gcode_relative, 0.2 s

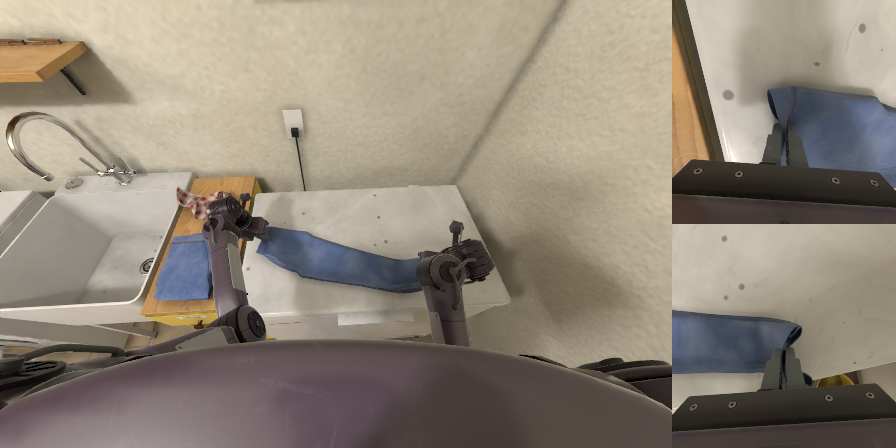R 387 -265 972, 32 4 -95, -13 -99 -9, 4. L 540 260 876, 10 -27 -96, -12 -96 26, 5. Base. Head 0 56. Camera 125 1 1587, 56 0 -83, 0 -100 0

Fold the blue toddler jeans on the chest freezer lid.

T1 G91 G1 X3.4 Y23.2 Z12.4 A-3.7 B-1.9 C-0.1 S3.9
T2 G91 G1 X0.0 Y0.0 Z0.0 A0.0 B0.0 C0.0 S5.2
